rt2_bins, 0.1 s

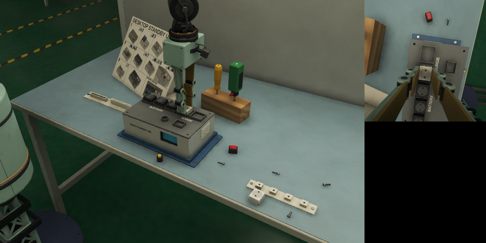R 482 -529 142, 0 0 -100, -100 -1 0, 32. Base. Camera -357 -1098 759, 68 47 -56, 56 -83 -2

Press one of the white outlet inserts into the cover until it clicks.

0 128 128 124 128 128 128 255 128 128 128
